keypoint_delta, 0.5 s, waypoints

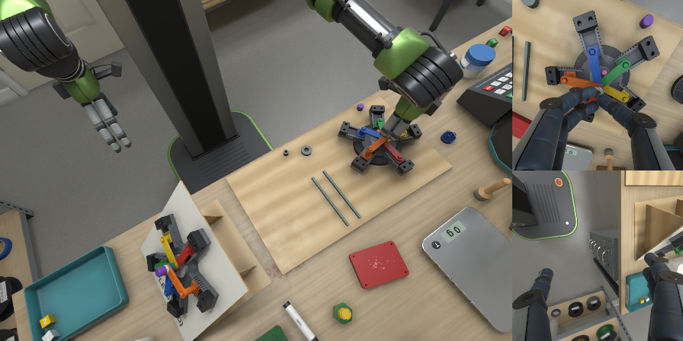R -363 508 361, 15 96 -25, 47 -29 -83, 126, tips 0 -75 146, 12 74 147, -12 74 147. L 286 596 370, -5 100 -2, 71 5 71, 0, tips 0 8 144, 12 -11 147, -12 -5 146. Base. Camera 697, -7 90 42, 100 8 0

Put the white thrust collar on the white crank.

R500500500500500500500500501i500500500m500500500 L500513501t500497499i500505498m500500500 B500500500
